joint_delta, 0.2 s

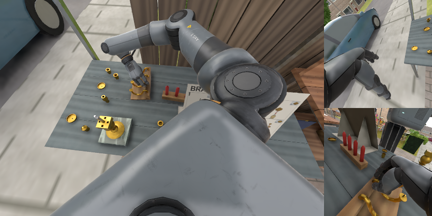R joints 76 42 -89 68 124 -109 -113, 494 -231 70, -26 -30 -92, -92 38 14, 17, tips 17 30 124, 25 63 125, 6 63 125, -13 40 66. L joints -32 72 75 125 96 -97 13, 346 498 409, 0 0 -100, -100 0 0, 96, tips 17 13 122, 29 -106 123, 6 -107 125, -18 -107 121. Torso joints 594. Base. Head -39 64. Camera 99 -39 587, 34 -27 -90, -63 -78 0

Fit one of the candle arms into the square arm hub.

R495500500499496504497501t500500500i500500500m500500500r500500500 L500501499500500500500500 B500500500
